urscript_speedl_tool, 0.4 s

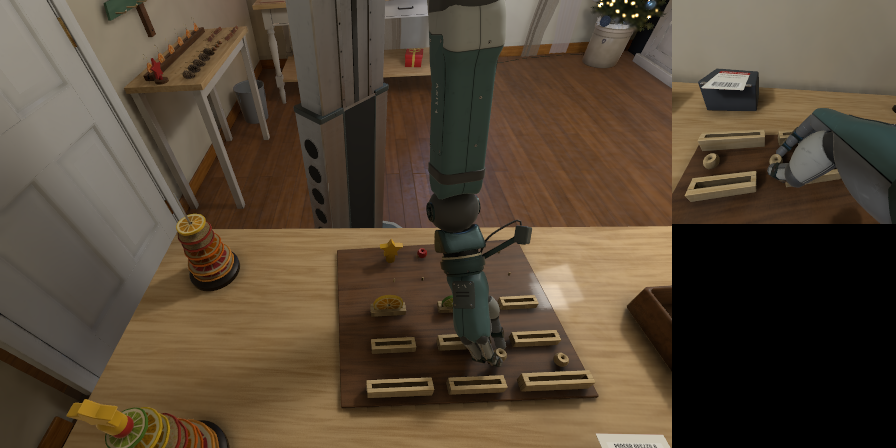R 216 538 227, 49 83 -27, -47 0 -88, 6, tips 15 31 124, 16 60 126, 7 44 70. Base. Camera 564, -5 71 70, 100 7 0

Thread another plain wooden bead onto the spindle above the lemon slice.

speedl(in_tool([-0.005, 0.007, -0.109, -0.06, 0.00, 0.08]), a=5)
rq_move(255)
set_thumb([0.000, 0.000, 0.000])
set_index([0.000, 0.000, 0.000])
set_middle([0.000, 0.000, -0.007])
set_base([0.000, 0.000, 0.000])
